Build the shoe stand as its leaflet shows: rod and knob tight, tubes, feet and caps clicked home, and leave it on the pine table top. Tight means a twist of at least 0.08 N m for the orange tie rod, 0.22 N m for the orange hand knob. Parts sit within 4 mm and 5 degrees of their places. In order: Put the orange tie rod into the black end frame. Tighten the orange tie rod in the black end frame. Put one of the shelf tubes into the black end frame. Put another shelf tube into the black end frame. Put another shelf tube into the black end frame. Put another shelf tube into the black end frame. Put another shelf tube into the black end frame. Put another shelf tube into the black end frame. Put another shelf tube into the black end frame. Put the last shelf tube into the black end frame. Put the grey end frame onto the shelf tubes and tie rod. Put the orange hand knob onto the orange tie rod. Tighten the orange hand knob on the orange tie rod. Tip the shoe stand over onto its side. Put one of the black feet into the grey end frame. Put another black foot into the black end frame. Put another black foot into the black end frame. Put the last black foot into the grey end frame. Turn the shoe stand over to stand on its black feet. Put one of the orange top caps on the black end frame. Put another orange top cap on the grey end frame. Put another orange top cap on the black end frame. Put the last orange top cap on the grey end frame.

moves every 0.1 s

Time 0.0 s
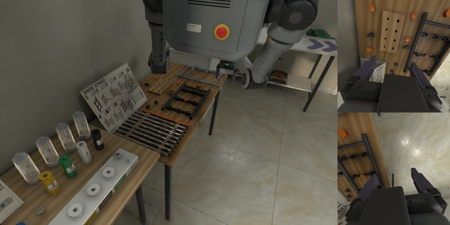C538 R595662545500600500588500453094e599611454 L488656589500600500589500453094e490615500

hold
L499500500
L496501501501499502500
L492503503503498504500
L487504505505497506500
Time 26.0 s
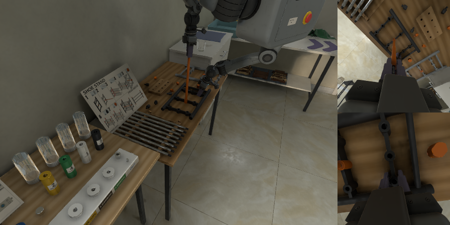C538 R561712575473595514546500589025e647614535 L534626552500600500491500600015e497510507

L500500500500558500509
L500500500500553500500
L500500500500532500500
L500500500500505500500
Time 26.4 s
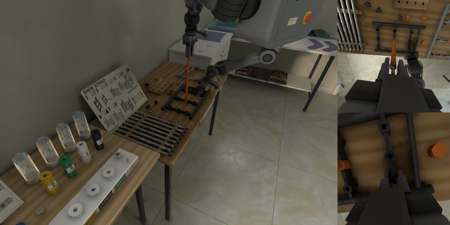C538 R561712575472595514547500589025e647614535 L535626553500600500558500581025e499508508

L500500500500475500500
L500500500500453500500
L500501500500444500500
L499500500500443500500
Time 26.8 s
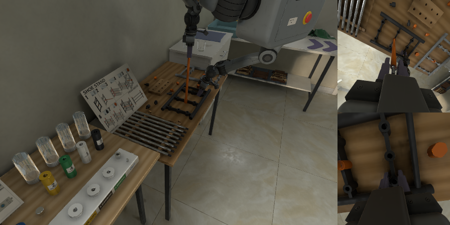C538 R561712575472595514547500589025e647614535 L535626553500600500503500600024e496513507

L500500500500443500500
L500500500500443500500
L500500500500443500500
L499500500500443500500
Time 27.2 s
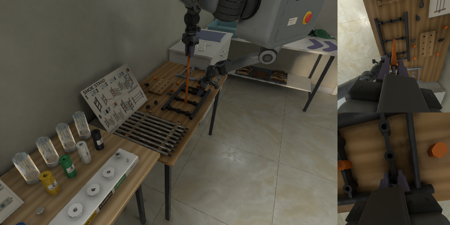C538 R561712575472595514547500589025e647614535 L535626552501600500426500567024e492520505

L500500501500443500500e495511497
L500500501500443499500
L500500500500443499500
L500501499499442500500
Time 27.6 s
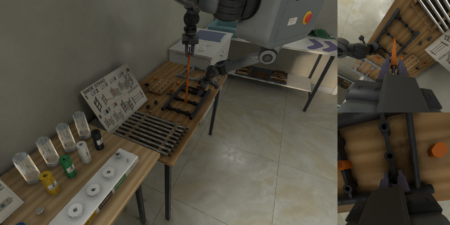C538 R561712575472595514546500589025e647614535 L535626553501600501401501485024e489525503

L500500500499443500500e498509499
L499500501500443500500
L499500501500443500500e499504499
L500501499499443500500e501500501
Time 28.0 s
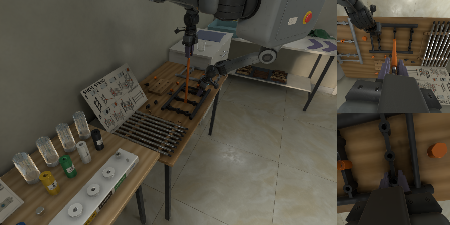C538 R561712575472595514546500589025e647614535 L534626553501600501448501415024e488529502

L500499500499443500500e501501501
L500500500500442500500e501496501
L500500500500442500500
L500500500500443500500e501499501
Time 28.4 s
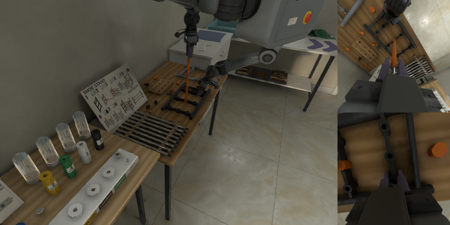C538 R561712575472595514546500589025e647614535 L534626553500600501522501403024e489529502

L500500500499443500500e500497501
L500500500499443500500e499501500
L500500499500443500500e500498500
R500500500500500500500 L500500499500443500500
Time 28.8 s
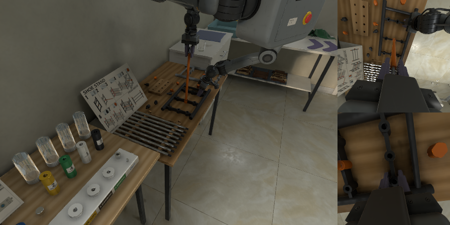C538 R561712575472595514547500589025e647614535 L535626552500600500594500465024e489528503

L500500501500443500500e499508499
L500501500500446500485
L500499500500465500500
L500500500500486499500
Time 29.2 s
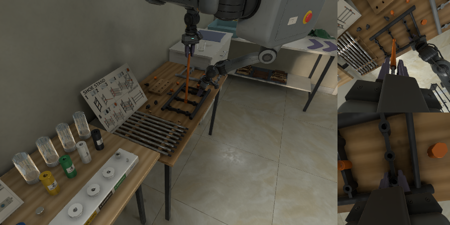C538 R561712575472595514546500589025e647613535 L535626552500600500593500536024e488532502

hold
hold
hold
hold
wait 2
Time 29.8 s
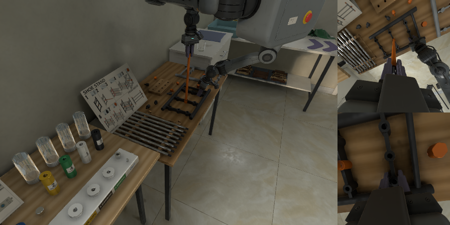C538 R561712575472595514546500589025e647613535 L534626553500600500592500539015e488532502

L500500500500524500500
L500500500500549500500e503488503
L501500500500556500500
L501500500500557500500
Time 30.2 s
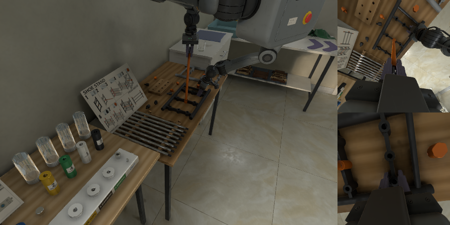C538 R561712575472595514546500589025e647614535 L534626553500600500598500482015e489529503

L500500500500557500500e505487504
L500500500500557500500
L500500500500557500500
L500500500500557500500e507485505
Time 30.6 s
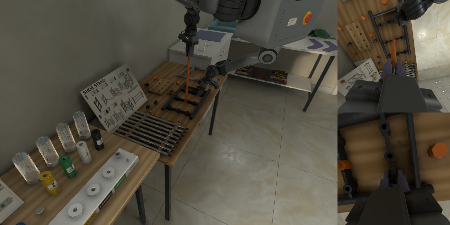C538 R561712575472595514546500589025e647614535 L534626553500600500549500413015e491524504

L500500500500557500500
L501500500500557500500
L501500500500557500500
L500500501500558500500e509484505
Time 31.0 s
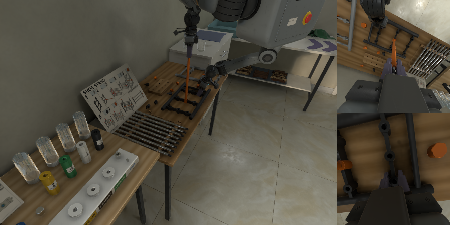C538 R561712575472595514546500589025e647614535 L535626552500600500465500406015e493518505

L500500501500557500500
L500500500500557501500
L501500500500557501500
L500500500500557500500e504494502
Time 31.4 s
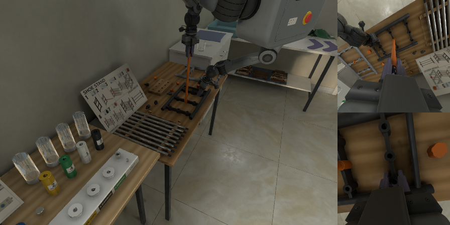C538 R561712575472595514547500589025e647614535 L535626552500600500405500467015e497511507

L500500500500557500500
L500500500500557500500e500499500
L501500500500557500500e498502499
L500500500500558500500e498502499
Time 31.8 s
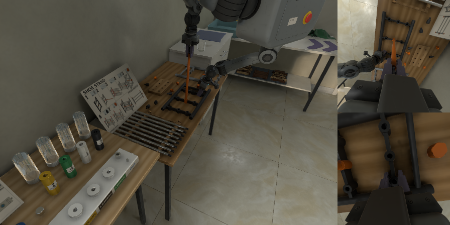C538 R561712575472595514546500589025e647614535 L535626552500600500414500552015e497511507

L500500500500557500500
L500500500500557500500e499500499
L500500500500558500500
L500500500500557500510e499500499
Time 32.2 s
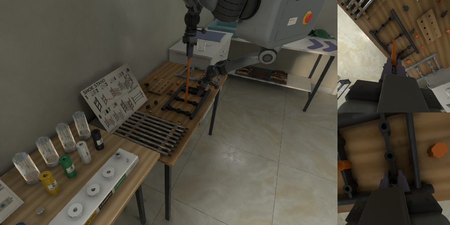C538 R561712575473595514546500589025e647614535 L534626552500600500485500599015e497510507

L500500500500557500509
L500500500500553500500
L500500500500531500500
L500500500500505500500
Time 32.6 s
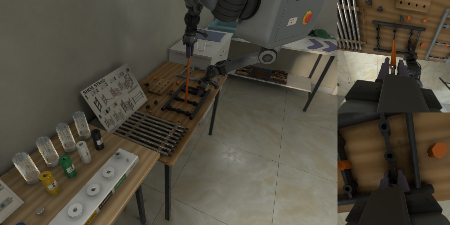C538 R561712575473595514546500589025e647614535 L535626552500600500553500585024e499508508

L499500500500476500500
L499500500500453500500
L500500500500444500500
L500500500500443500500
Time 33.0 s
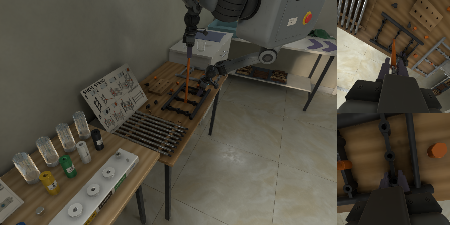C538 R561712575473595514546500589025e647614535 L535626552500600500498500600024e496512507

L500500500500443500500
L500500500500443500500e494512497
L500500500500442500500
L500500500500442500500
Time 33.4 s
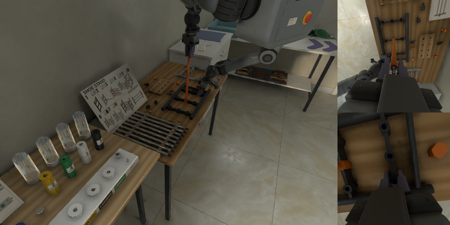C538 R561712575473595514546500589025e647614535 L535626552500600500421500562024e493519505

L500500501500443500500
L500500501500443500500
L500500500500443501500e496511498
L500501500500443501500
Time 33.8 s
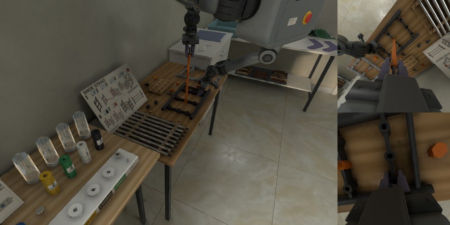C538 R561712575473595514546500589025e647614535 L534626552500600500402499479024e490525504

L501500501500443500500
L500500500500443500500e496510497
L499500500500443500500e499500499
L500500500500443500500e500498500
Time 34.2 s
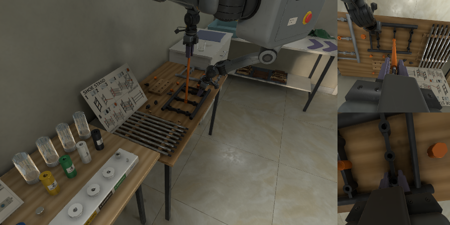C538 R561712575473595514546500589025e647614535 L535626553500600500454500411024e489528503

L500500500500443501500e502499502
L500500500500442501500e502498502
L500500500500442500500e499502499
L500500500500443500500e500498500
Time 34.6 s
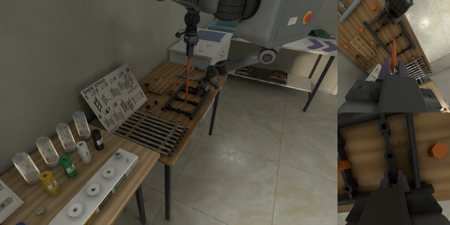C538 R561712575473595514546500589025e647614535 L535626553500600500539500408024e489528503

L500500500500443500500
L500499501500443500500e499503499
L499501499500443500500e499498499
L499500500500443500500
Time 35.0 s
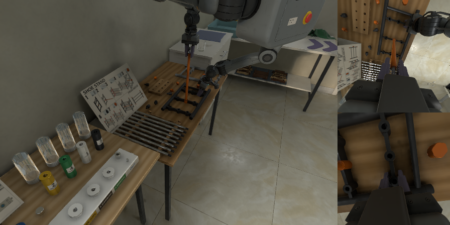C538 R561712575473595514546500589025e647614535 L534626553500600500596500471024e489528503

L500500500500443500500e496509497
L500500499500446500485
L500500499500465500500
L500500500500486500500
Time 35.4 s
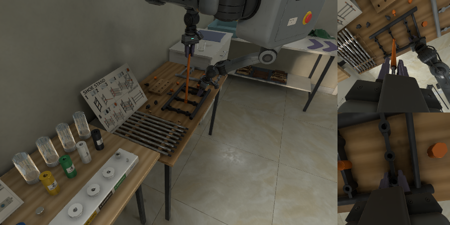C538 R561712575473595514546500589025e647614535 L534626552500600500591500542024e488532502

hold
hold
hold
hold
hold
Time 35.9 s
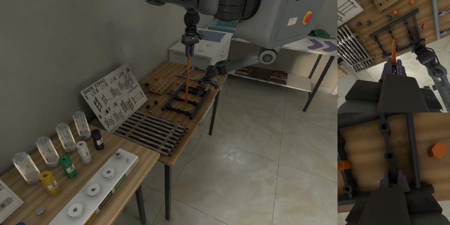C538 R561712575473595514546500589025e647614535 L534626552500600500589500545015e488533502

L500500500500525500500e502493502
L500500500500549500500
L500500500500557500500e503487503
L500500500500558500500
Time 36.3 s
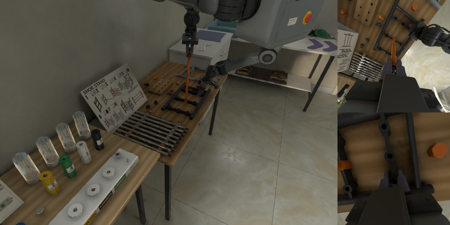C538 R561712575473595514546500589025e647614535 L534626552500600500597500476015e489529503

L500500500500558500500e505487504
L500500501500558500500
L500500501500558500500
L500500500501557500500e506486504
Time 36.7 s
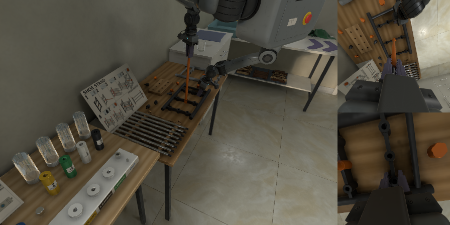C538 R561712575473595514546500589025e647614535 L534626553500600499553500415015e491524504

L500500500501557500500
L500500501500558500500
L500500501500558500500e507486504
L500500500500558500500
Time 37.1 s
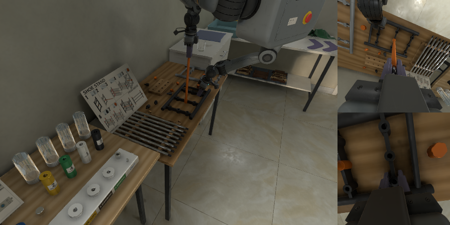C538 R561712575473595514547500588025e647614535 L534626553500600500468500405015e493517506

L501500500500558501500
L501500500500558501500e510485505
L500500501501558500500
L500500501501558500500e503494501
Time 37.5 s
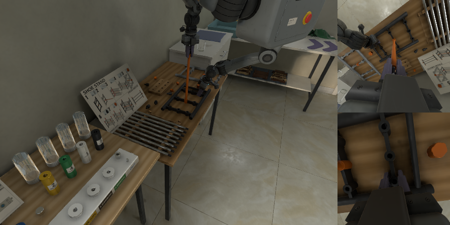C538 R561712575473595514547500588025e647614535 L534626553500600500403500476015e497511507

L501500500500558500500e500499500
L501500500500558500500e499502500
L501501500501557500500e499500499
L500501500501557500500e501498500
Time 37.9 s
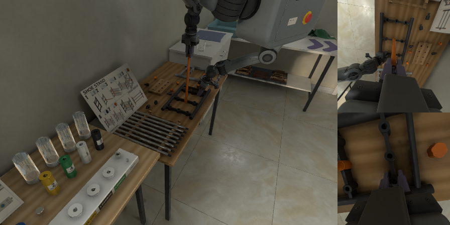C538 R561712575473595514546500589025e647614535 L534626552500600500420500559015e497511507

L500500500500558500500e498502499
L500500500500558500500
L500500500500558500500e500500500
L500500500500558500510
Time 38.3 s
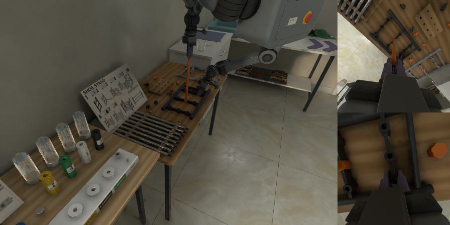C538 R561712575473595514546500589025e647614535 L535626552500600500496500600015e497511507

L500500500500558500509
L500500500500554500500
L500500500500532500500
L500500500500505500500
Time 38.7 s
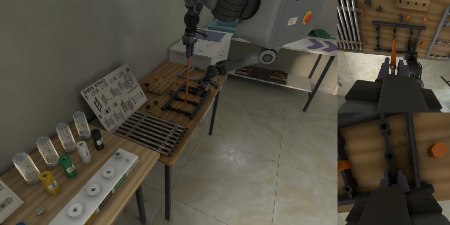C538 R561712575473595514546500589025e647614535 L535627552500600500554500584024e500507508

L500500500500475500500
L500500500500453500500
L500500500500444500500
L500500500500443500500
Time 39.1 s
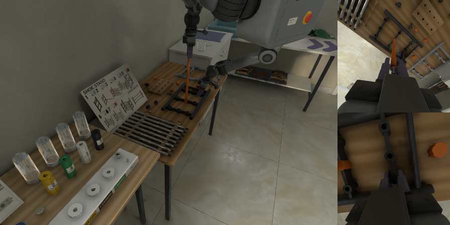C538 R561712575473595514546500589025e647614535 L535626552500600500487500599024e496511507

L499500500500443500500
L500500500500443500500
L500500500500442500500
L500501500500442500500
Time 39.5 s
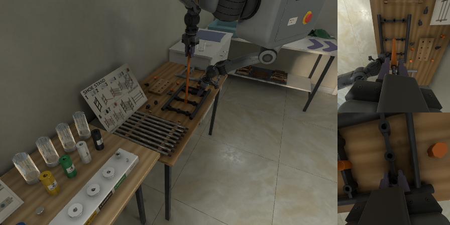C538 R561712575473595514546500589025e647614535 L535626552500600501415500553024e492519505

L499501501500443500500e496511498
L500500501500443500500
L500499500500443500500
L500500500500443500500
